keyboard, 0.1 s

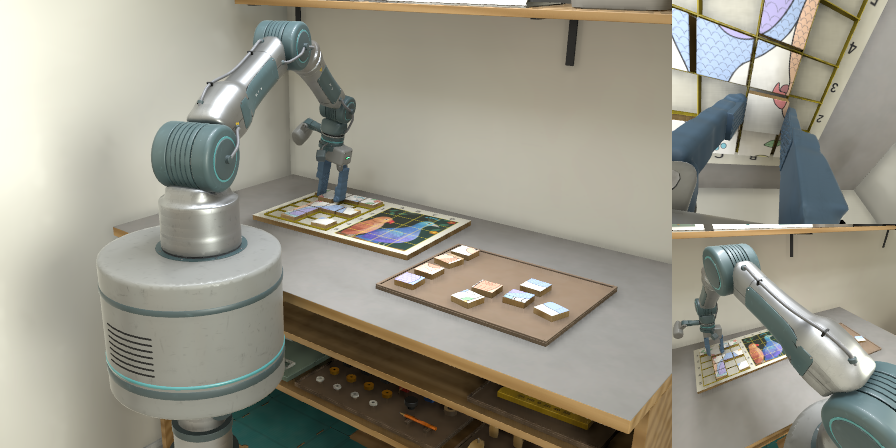R -37 606 2023, -16 98 12, -77 -20 60, 46. Base. Camera 652, 0 33 94, 100 0 0

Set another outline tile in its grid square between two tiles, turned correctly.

> a1 f3 x6
